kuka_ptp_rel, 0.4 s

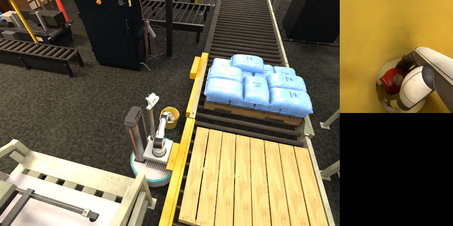R joints -96 84 54 -22 23 62, -46 749 54, -40 -6 -91, 62 72 -32, 75, tips 22 19 177, 29 116 178, 5 114 178, -18 108 173, -39 111 155. Torso joints 27. Camera 460 -962 2328, -17 63 -76, 97 26 -1

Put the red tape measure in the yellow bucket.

PTP_REL {A1 -0.04, A2 0.19, A3 -0.20, A4 -0.03, A5 0.02, A6 0.05}
GRIP(62.6)
SET_thumb({thumb_x -1.8, thumb_y -31.6, thumb_z 5.0})
SET_index({index_x 0.1, index_y 21.1, index_z 2.8})
SET_middle({middle_x 0.0, middle_y 12.0, middle_z 2.3})
SET_ring({ring_x 0.0, ring_y 1.0, ring_z 0.0})
